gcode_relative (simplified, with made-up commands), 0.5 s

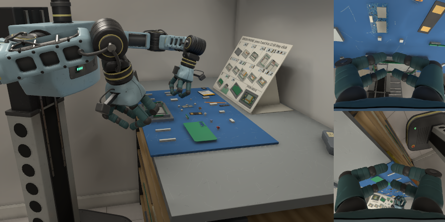R 418 -320 139, 7 33 -94, -98 19 0, 4, tips 19 -10 109, 19 10 109, -19 9 109, -19 -10 109. L 406 184 58, -31 -18 -93, 51 -86 0, 9, tips 19 12 109, 19 -12 109, -19 -13 109, -19 13 109. Base. Camera 651 -918 401, -23 91 -33, 97 24 -1

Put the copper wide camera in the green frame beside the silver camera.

T1 G91 G1 X0.0 Y0.0 Z0.0 A0.0 B0.0 C0.0 S3.9
T2 G91 G1 X54.8 Y3.9 Z-8.6 A0.3 B0.1 C2.3 S7.2
T2 M100 (index) 0.0 1.3 0.2
T2 M100 (ring) 0.0 -1.2 0.1
